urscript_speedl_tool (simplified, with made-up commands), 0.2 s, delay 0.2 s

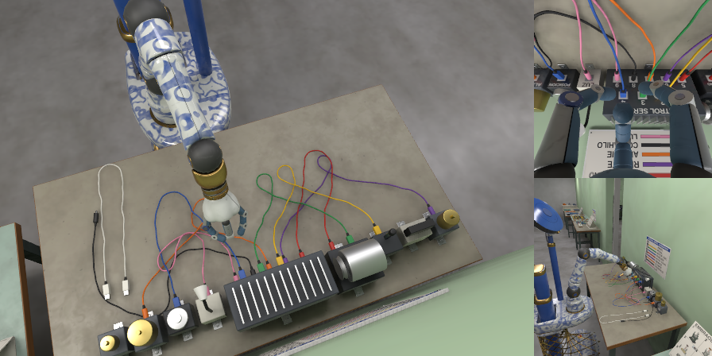R -70 943 239, 19 84 -52, 96 -27 -10, 34, tips 0 -20 142, 29 17 147, 18 -10 95. Base. Camera 1086, 2 92 40, 100 -2 0

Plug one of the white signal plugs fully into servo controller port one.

speedl(in_tool([-0.063, -0.195, 0.002, 0.03, -0.01, 0.04]), a=5)
rq_move(201)
set_thumb([0.000, 0.000, 0.000])
set_index([0.000, 0.000, 0.000])
set_middle([-0.005, 0.003, 0.009])
set_base([0.000, 0.000, 0.00])
